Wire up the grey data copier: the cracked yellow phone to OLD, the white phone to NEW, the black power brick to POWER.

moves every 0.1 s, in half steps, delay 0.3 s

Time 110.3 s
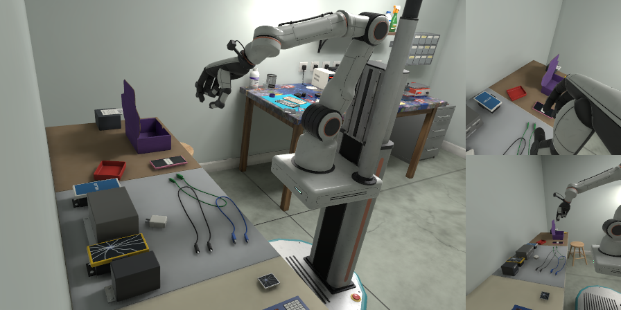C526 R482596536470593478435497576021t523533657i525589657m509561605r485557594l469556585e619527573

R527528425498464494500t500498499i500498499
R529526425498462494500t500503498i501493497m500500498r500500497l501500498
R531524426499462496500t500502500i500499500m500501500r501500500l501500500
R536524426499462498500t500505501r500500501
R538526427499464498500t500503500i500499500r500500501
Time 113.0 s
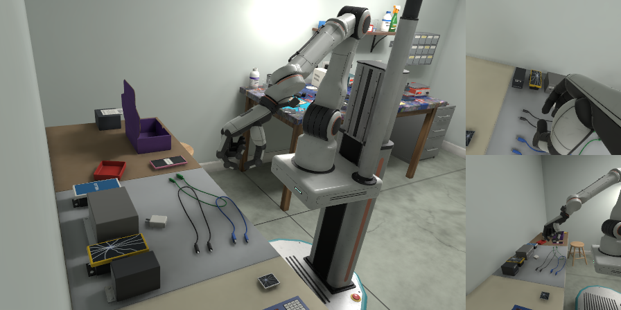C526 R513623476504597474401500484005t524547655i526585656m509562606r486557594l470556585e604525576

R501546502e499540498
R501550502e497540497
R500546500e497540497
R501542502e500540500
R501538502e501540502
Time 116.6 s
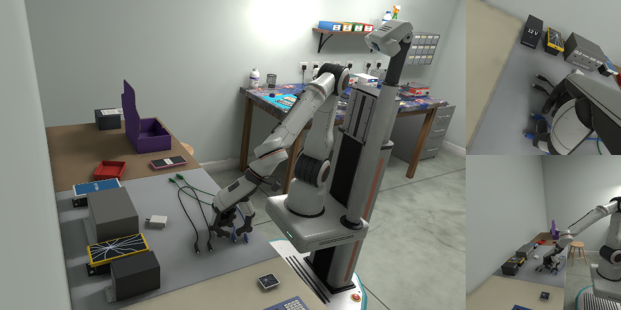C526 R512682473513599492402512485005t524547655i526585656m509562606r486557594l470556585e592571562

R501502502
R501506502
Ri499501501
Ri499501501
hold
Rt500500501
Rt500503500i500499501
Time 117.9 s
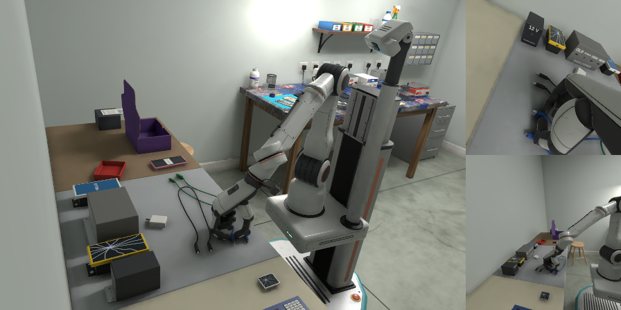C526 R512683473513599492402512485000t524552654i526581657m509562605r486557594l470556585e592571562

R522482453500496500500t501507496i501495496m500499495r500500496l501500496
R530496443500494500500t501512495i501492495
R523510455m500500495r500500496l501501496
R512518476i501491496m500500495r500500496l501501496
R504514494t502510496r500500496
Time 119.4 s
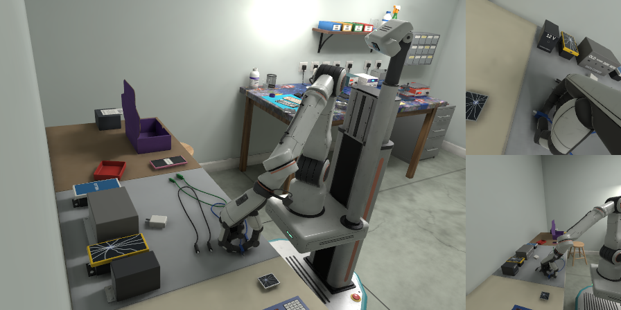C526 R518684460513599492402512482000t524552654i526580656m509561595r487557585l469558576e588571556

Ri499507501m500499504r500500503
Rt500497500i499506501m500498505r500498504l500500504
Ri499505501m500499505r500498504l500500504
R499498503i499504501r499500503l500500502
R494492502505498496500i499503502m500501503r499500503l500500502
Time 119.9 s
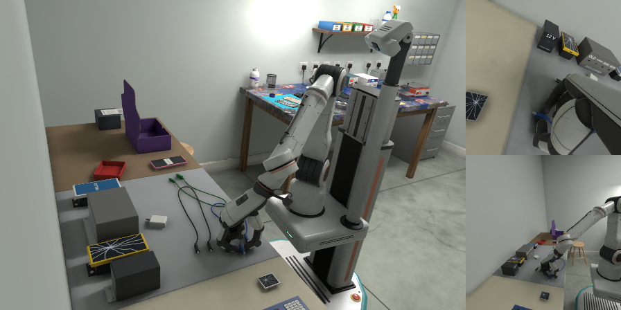C526 R519684460513599492402512482004t524547654i525585656m509561598r487557587l469557578e588571556

R489484500508498493500m499501503r500501502l500500502
R487482499508500486500i500498500r500501502
R487482499505500481500m500501502r500501502l501499501
R481490495505498479500i500497499l501499501
R474498493504500481500i500498499
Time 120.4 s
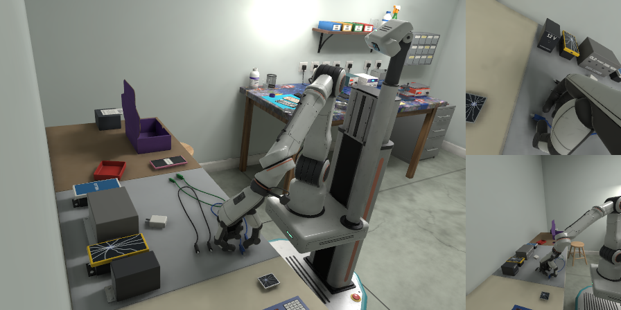C526 R517681460517598496403516482007t524546654i524590658m509561604r486556592l469557583e587571555

R480508497500500489500l501499501
R491510499499500496500i500499500
R506504504
R517498506
R522498507t500500501
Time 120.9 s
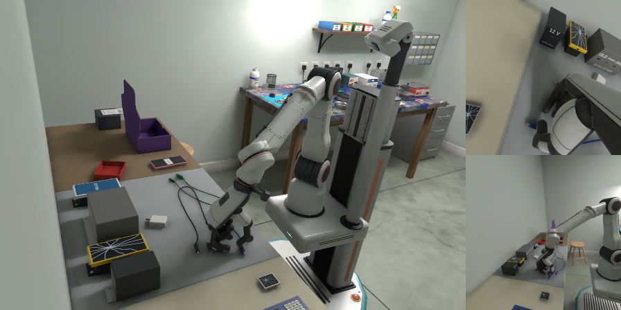C526 R513681459532595499407531482006t524547654i525587657m509561605r486557594l470556584e581572547

R520502507
R518504508500500504500
R519504505498500507500
R517504506498500507500
R514504508500500504500
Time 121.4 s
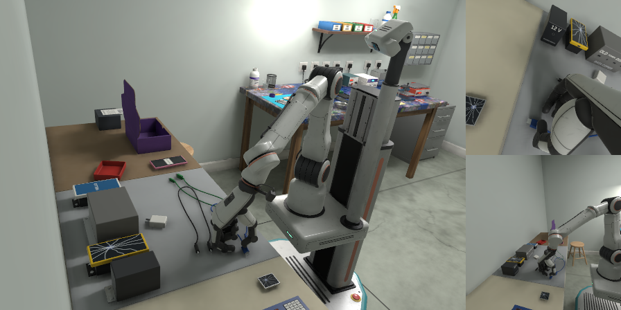C526 R518682460530595499406530482006t524547655i525587657m509561605r486557594l470555585e583572550

R513504506498500507500
R515504505499500509500
R515506505499500509500i500499500
R510508505499500513500
R508508505495500521500t500498502
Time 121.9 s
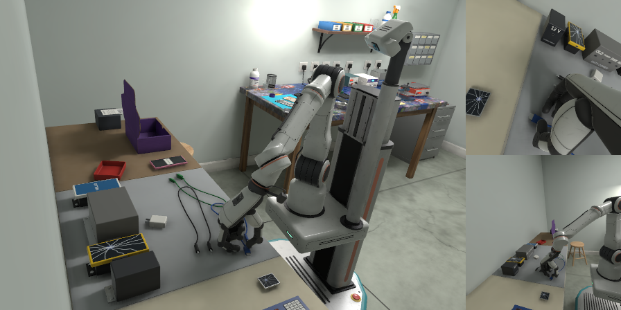C526 R521682461524597497404523482005t524548654i525587657m509561605r486557594l470555585e586571553

R508510505496500527500t500497503
R507512506496500527500t500496503
R506512504496500523500t500494504
R504512505
Rt500492506
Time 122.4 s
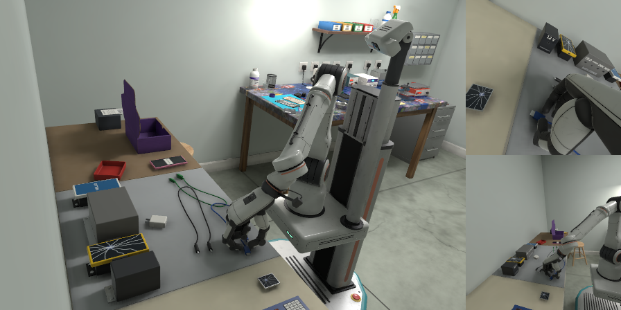C526 R522683461503600494402502481002t525551652i525586657m509561605r486557594l470555585e590571560

R501512504500500500500
Rt499491507
Rt499490507
Rt499489507
Rt499488508
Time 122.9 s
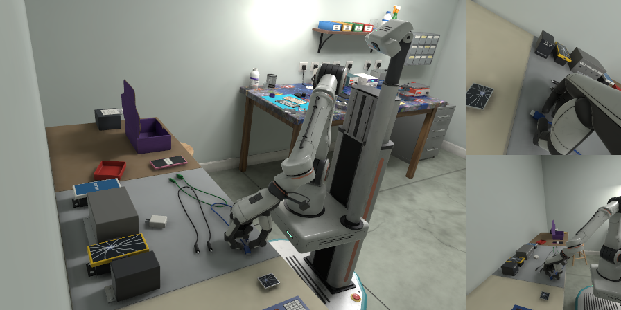C526 R522682461498600492402496481001t525551652i525586657m509561605r486557594l470555585e590571561

Rt499487508
hold
Rt499487508
Rt500490506
Rt501500501
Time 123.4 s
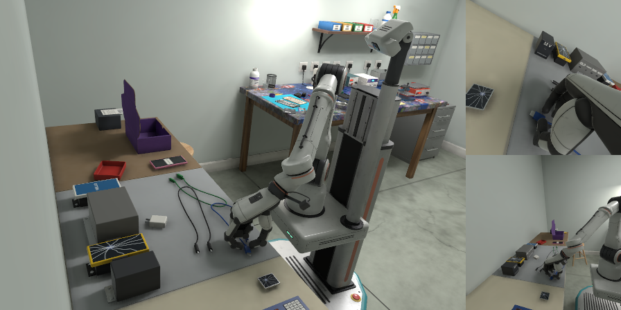C526 R522682461498600492402496481004t524549653i525586657m509561605r486557594l470555585e590571561

R499510503t501501500
R499510503501502502500t501507499i501496500
R499508503501506502500t501507498i501495500
R496508501500508500500i500499500
R496504501500506500500t500504499i499502500
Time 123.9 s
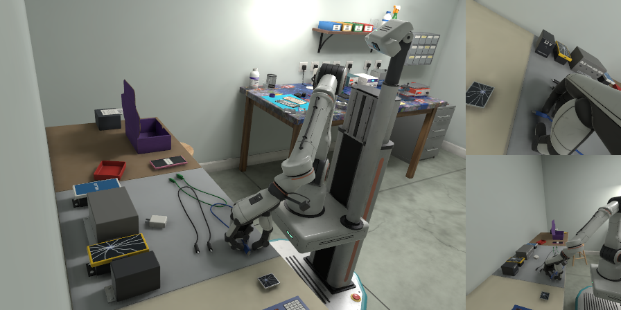C526 R523683461498600492402497481011t524541657i525586657m509561605r486557594l470555585e590571561

hold
R499498503t500503500
R499494503t500504500
R498492501t500504500
R498488501t500504500
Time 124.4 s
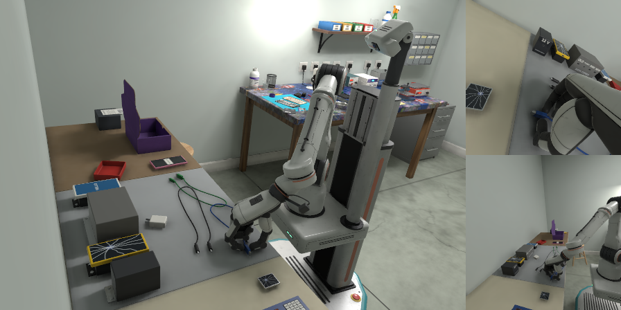C526 R523684461498600493401497486002t524549655i525584657m509561605r486557594l470555585e590571560

R501486502t500503500
R501486502t500503500
Rt500503500
Rt500503500
Rt500503500
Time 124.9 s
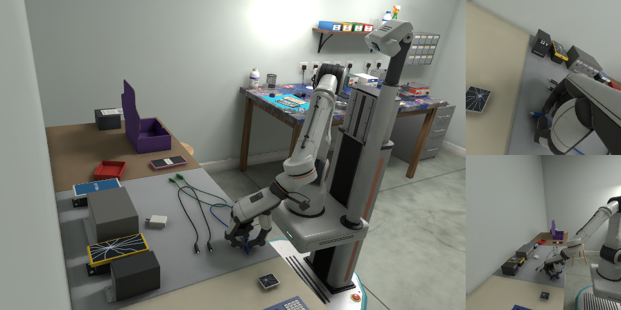C526 R523681462497600493401496486000t525555655i525585657m509561605r486557594l470555585e590571561

Rt500502498i501496498r500500499
Rt501508495i502489495m500500496r500501496l500501497
Rt501508495i502489495m500499495r500500496
Ri501492496m500500495r500500496l501500496
R496500500i501491496m500500495r500500496l501501497
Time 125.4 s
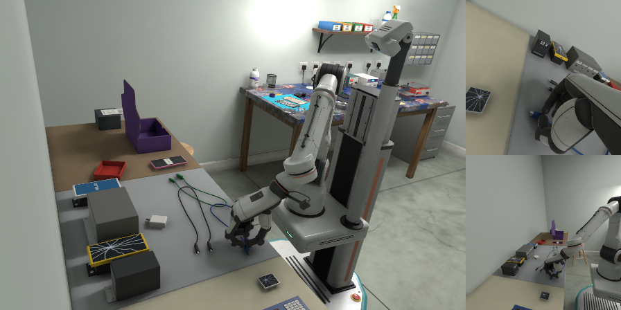C526 R522681461497600493401496486000t525559654i526584656m509561605r486557593l470555584e590571561

R487502499t502509495i502490496m500500496r500500496l500501497
R481504496t502510495i502490495m500500496r500501496l500501497
R480508497i502490495m500501497l500501497
R484508498t502512494m500501497r499501497l500501497
R491508499
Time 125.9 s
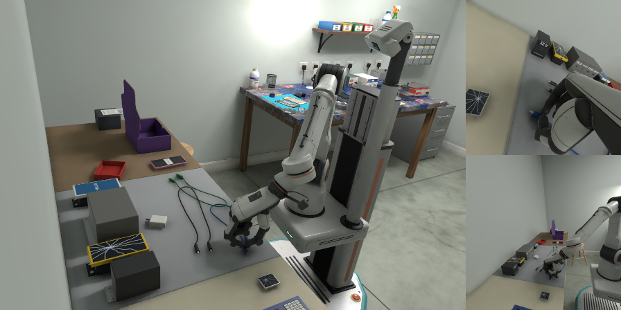C526 R520681461498600493401496486000t525558654i526582656m509561596r486557586l470557578e590571560

Rt502513494i502489495m500501498r499502498
hold
Rt502514493i502488494m500501498r500502498l501500499
Rt501508497i501493497m500500499r500500499l500500499
Rt500501500i500499500m500499501r500499501l500500501
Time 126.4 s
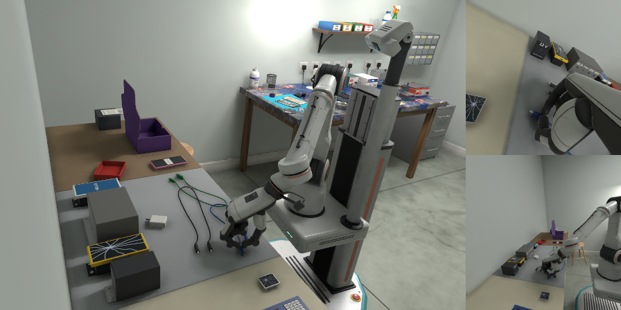C526 R518681460497600492401496486000t524558654i526582656m509563593r486559583l469558575e589571559

R497508503t500499500i500501500r500499501l500500501
Rt500498500i500502500
Rt501498500i500503501
Rt500497500i499503500
Rt500496500i499504500
Ri500502500
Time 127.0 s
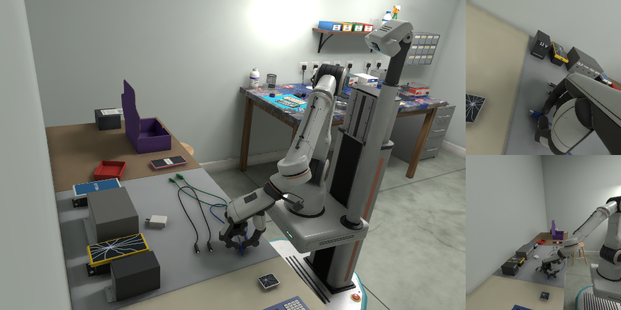C526 R518682460497600493401496486000t524555654i526584656m509562593r486558583l469558575e589571558

Rt500495500m500500505r500499503l500500502
Rt500496501i500499501m500500508r500497505
R498498501500502496500t500496501m499500509r500497505l502497505
R495496498502504484500m499500507r500498504l501498506
R492494497502504478500m500500503r500500503l500499503
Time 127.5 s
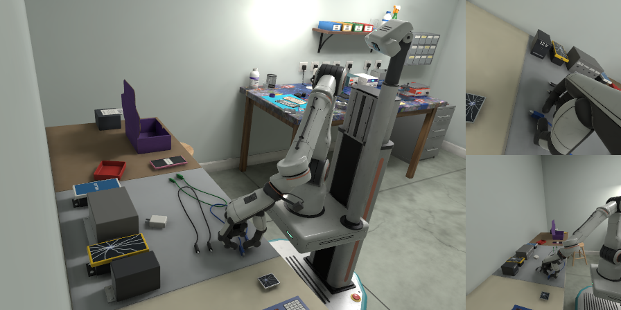C526 R518682460497600493401496486003t524550654i525587656m509562596r486558585l468558577e589571558

R490494495503506475500m500500503r500500502l500500503
R490494497503504475500r500501502
R489488498501502476500r500501502
R484486498500500478500r500501502l501499502
R475492497501500480500r500501502
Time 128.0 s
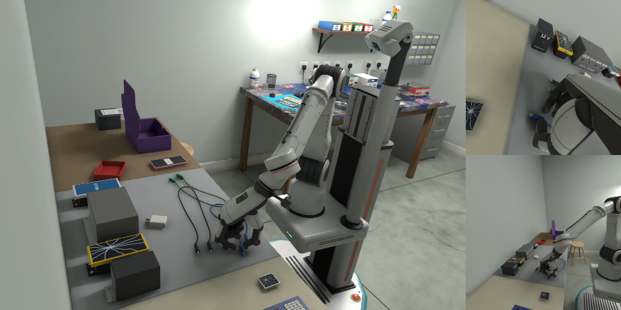C526 R517681459514599495401514490005t524547655i525587657m509562604r486555591l469556583e587571554

R475502497501500485500
R482510498
R497510503500500500500
R513504506
R519496505
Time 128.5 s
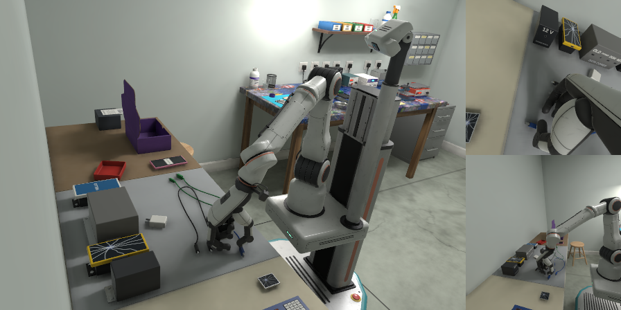C526 R513680458532595496405531491005t524547655i525587657m509562605r486557594l470555585e581572548

R521498505
R521502505501500502500
R519504505500500504500
R517504504498500507500
R517504504500500506500
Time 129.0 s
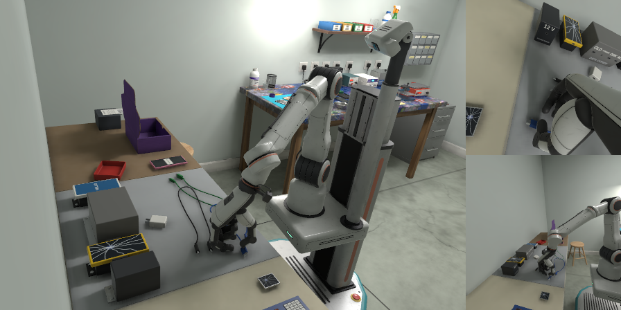C526 R516681459531595496405531491005t524547654i525587657m509562605r486557594l470555585e582572549

R514502503500500506500
R512504504498500507500
R512504504499500509500
R513504506500500511500
R510506505498500516500
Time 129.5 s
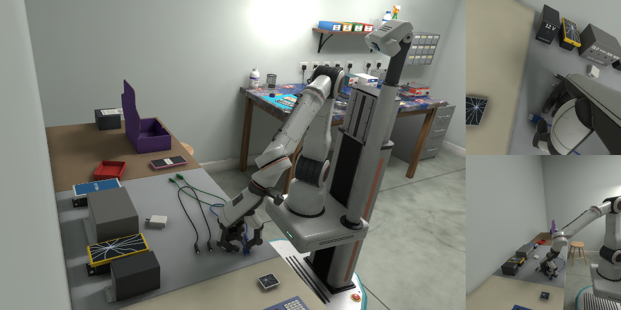C526 R521682460524597495403524491005t524548654i525587657m509562605r486557594l470555585e585571552

R508508505499500524500t500498501
R506510504499500524500t500498502
R503510503498500518500
R501506502498500511500t500500502
Rt500501500
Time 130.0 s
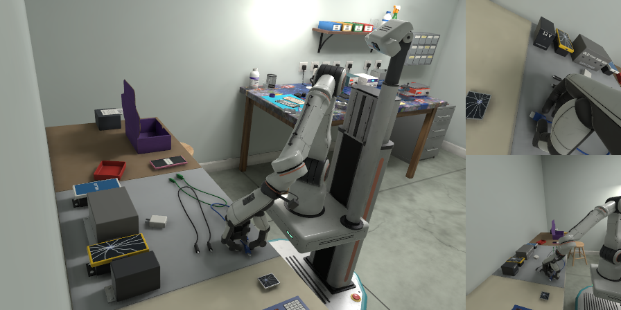C526 R522683460507600494401507490006t524546654i525587657m509562605r486557594l470555585e588571556

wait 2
Ri500501500
R500500500500498500500t500505499i500495500
R500500500500496500500
R500500500500496500500
R500502500t501504498i501496498m500500499r500501499l500501498
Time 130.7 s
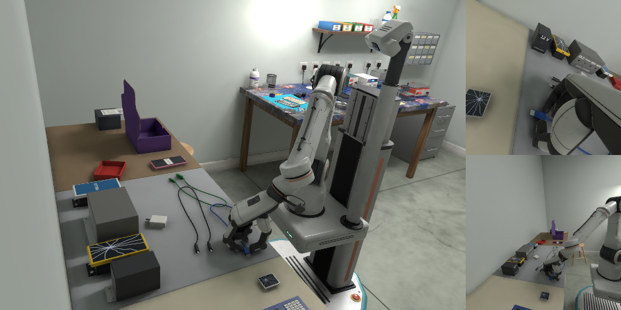C526 R522684460502600493400501490005t524547655i525586656m509562605r486557594l470555585e588571557

R500500500t501511495i502490494m500500496r500500496l501500496
R501496502t502517492i503484491m500500495r500500496l501500496
R501492502t502516492m500500495r500500496l501501496
R500490500t502516493i503484492m500500495r500500496l501501496
R500488500m500500496r500500496
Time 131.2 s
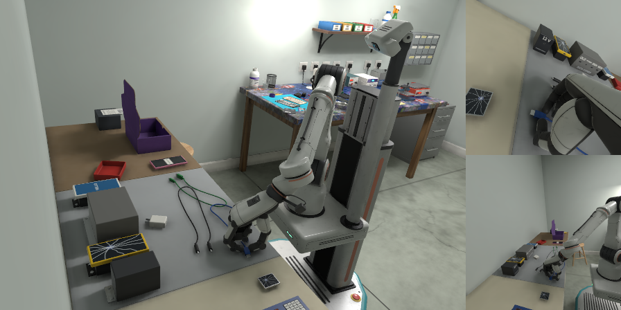C526 R522684460502600493401501488001t525550654i526583656m509562604r486557592l470556583e589571557

R501486502m500500496r500501496l500501497
R501488502499498498500m500500496r500501496l500501497
R499494503m500500496r500501496l500501497
Rm500500496r499501496l500501497
hold
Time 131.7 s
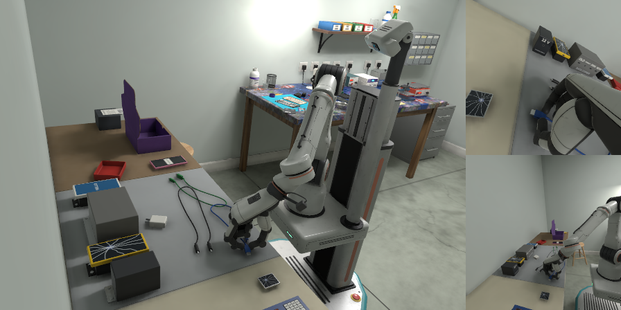C526 R522681460502600493401501488000t525551654i526583656m509562596r486557586l470557577e589571559

R500498500m500501497r499502498l500501498
R500486500
R499462503500502500500m500502499r500502499l500501499
R490442506500508500500
R469434510500516500500
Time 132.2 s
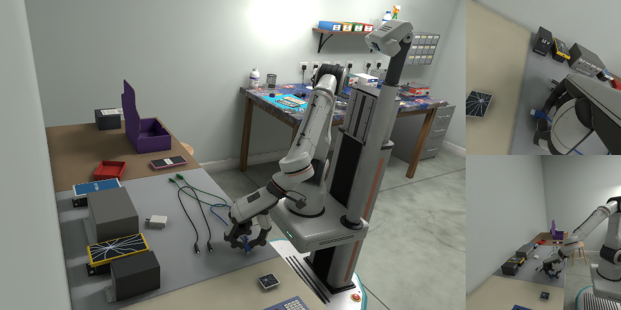C526 R522681460503600493401502487000t525551654i526583656m509562590r486558580l469559573e589571559

R452448514500524500500
R440474517498532501500
R434494519499536503500
R433500520499536503500
R433500520499536503500
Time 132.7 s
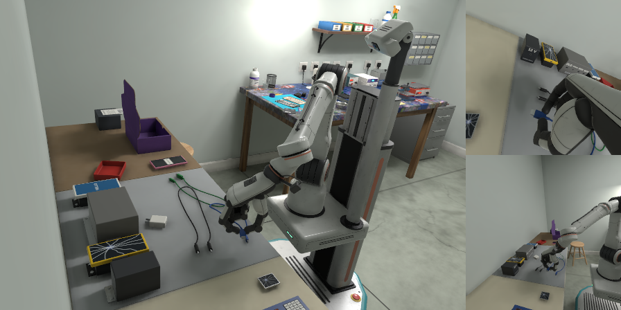C526 R515666462502600492400502502001t525551654i526583656m509564589r486560580l469560572e589571559

R432500518499536503500
R432500518499538503500
R433500520500538504500
R431502520501536504500
R433500520501536502500
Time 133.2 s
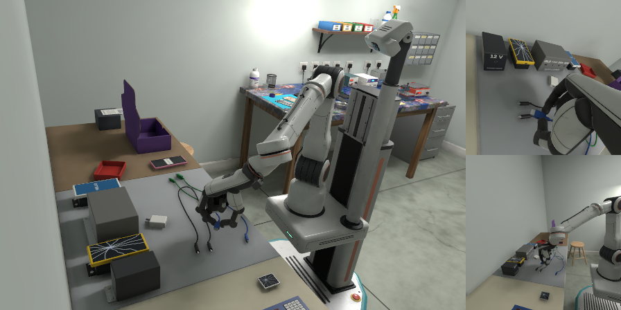C526 R498666466498599490405501532001t525551654i526583656m509564589r486560580l469560572e584571551

R432500518499538503500
R434500517500536504500
R433500520500536504500
R433498520500536504500
R434498519501536504500
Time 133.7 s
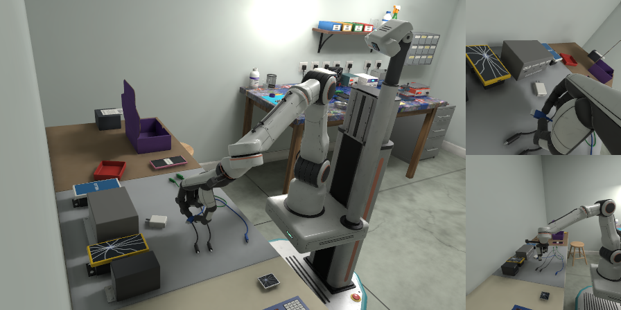C526 R479666471493599490422501563001t525551654i526583656m509564589r486560580l469560572e574575539

R434500517501536504500
R433508511500530504500
R438522500499522503500
R448532494501512502500
R462532491501504502500
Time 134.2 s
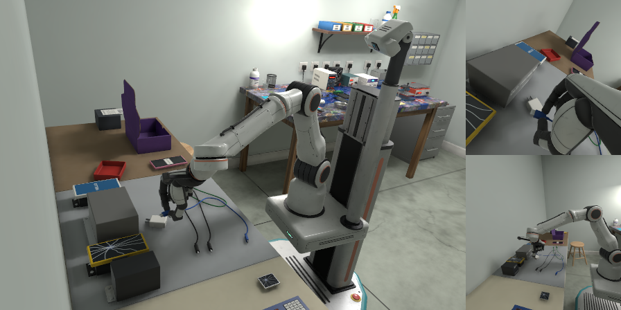C526 R460666476488599494449499586001t525551654i526583656m509564589r486560580l469560572e559582527

R479520491
R492508495
hold
hold
hold
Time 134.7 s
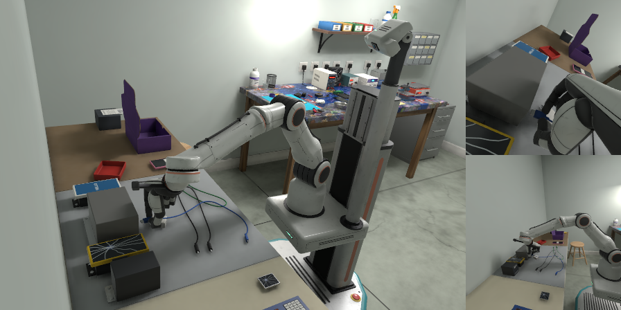C526 R447674475486599496459498591001t525551654i526583656m509564589r486560580l469560572e548592519

hold
hold
R503498501
hold
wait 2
R498496501500506500500
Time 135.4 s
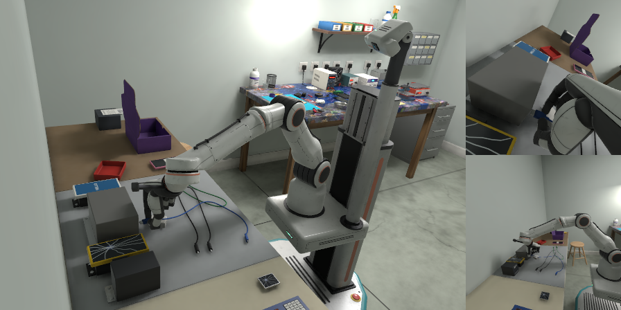C526 R447674474486599495458498591001t525551654i526583656m509564589r486560580l469560572e548591519

R496496500503510501500
R491496499
R490496497500502500500
R490498497500502500500
R490498497
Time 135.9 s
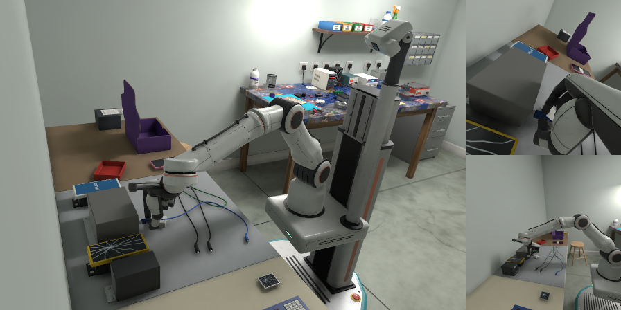C526 R446674474485599497462497593001t525551654i526583656m509564589r486560580l469560572e547593518

R493498498
hold
hold
R493498498
R490498495
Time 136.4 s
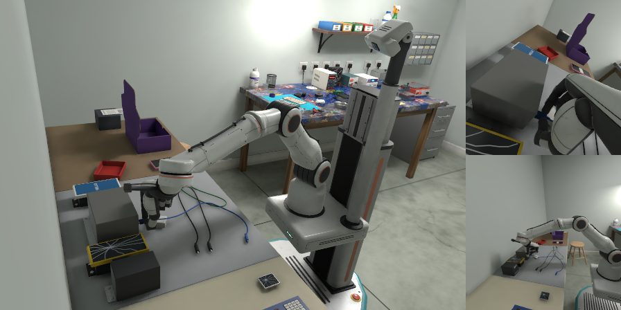C526 R444674473485599497464497593001t523551654i526583656m509564589r486560580l469560572e545595516

R487498494
R487498494
hold
hold
hold
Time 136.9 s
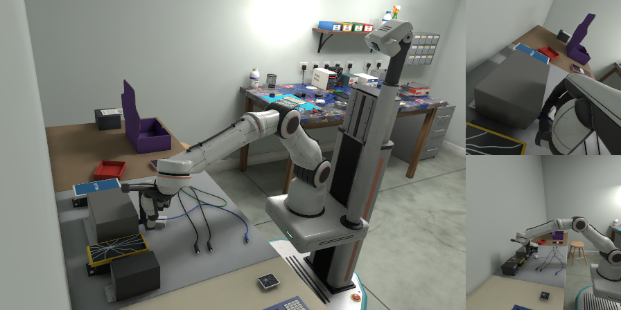C526 R443674472485599497464497593001t521552654i526583656m509564589r486560580l469560572e543597515

hold
R498498501t505511495i503487494
R501498502t502504498i501495498
R501498502t500499500i500501500
R501494502
R508474503
R520450507500496500500
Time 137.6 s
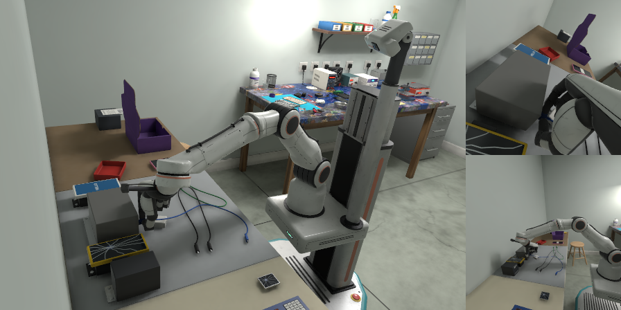C526 R443674472485599497463497593002t522550654i526584656m509564589r486560580l469560572e544597516

R540438510496486501500m500500501r500500501l500500501
R560444511494474502500t501499500m500498507r500500504l501497504
R572456513493466503500t502498501m500499508r500498505l500498504
R573470512493464503500i499501501m500500509r500498510l501498507
R573484512493464503500t502499501m500500504l501499504
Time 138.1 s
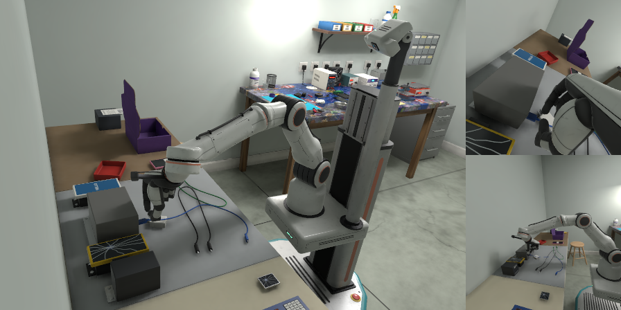C526 R449664473485599494456498590002t522550654i526584656m509564590r486560580l469559573e549591519

R575492512492464501500m500500503r500499506
R576498513491464499500m500500503r500500503l500500502
R573498512491462499500r500500503l500500502
R573498512491462499500m500500503r500500502l500500502
R573496512491464499500m499500503l501500502
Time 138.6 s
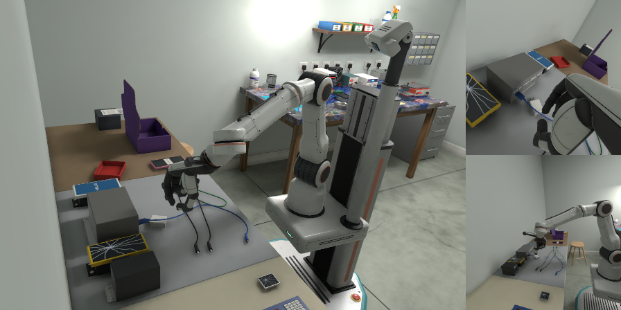C526 R469659475486597482428502570004t524548655i525586657m509562600r486557591l469556580e571575539

R571496511491464499500l501500502
R573498510490464497500m500500502
R573498510492464497500l500499502
R573498510492462495500
R571498511492464495500
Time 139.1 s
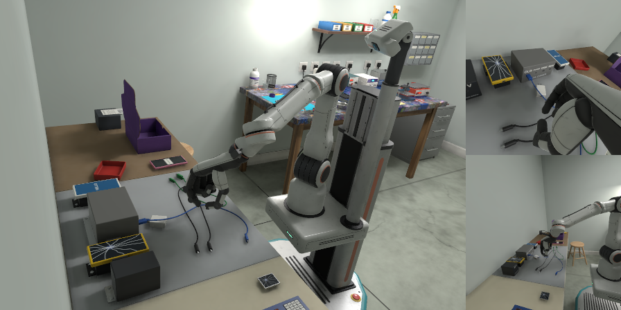C526 R489658477494595471408506539004t524548655i525586657m509562604r486557594l470556583e590571560

R571498511492464495500
R570500509493464494500
R547500505496474495500
R518498502
R503498501499498496500
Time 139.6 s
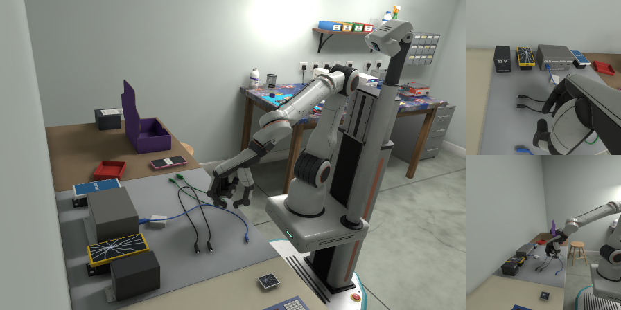C526 R512659479509593464401510502004t524548655i525586657m509562605r486557594l469555585e609576580

R498498501
hold
hold
hold
R498500501
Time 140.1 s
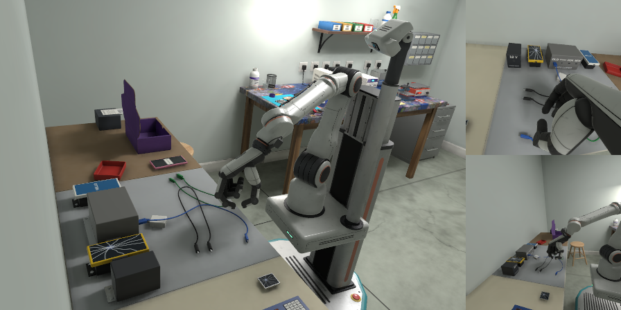C526 R515658479512592464401512497004t524548655i525586657m509562605r486557594l469555585e611577581

hold
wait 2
R502516495507498495500t500501499i500498499
R503530490512496493500t501504498i501495498m500500498r500500498l501500498
R503542486518494491500t500501499i500498499m500500501r499500500l501500500
R505544485519492488500t500503499i500496498m500500498r500500498l501501498
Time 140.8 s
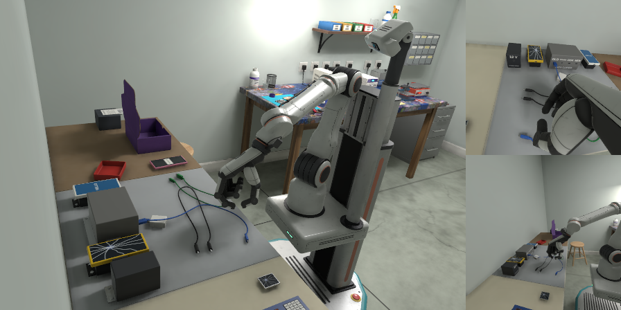C526 R515659479513593464401512497004t524548655i525586657m509562605r486557594l469555585e609576579

R507548484521492488500t500499501i500501501m500500502r500500501l500500501
R506548483519492488500t500501500i500498500m499500500r501500500l500500499
R506546483520492490500t500499501i500501501m499500502r500500501l500500501
R505544485518492491500
R503538490512494493500
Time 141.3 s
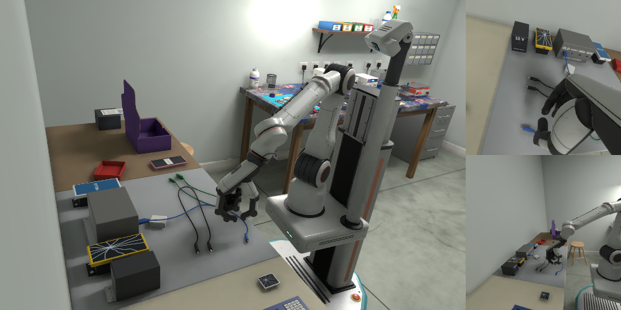C526 R517670476523595481403523494000t525551654i526582656m509562604r486557592l470556583e599572570

R503532497507496495500
R511516502
R517502504
R521500505
R519500505
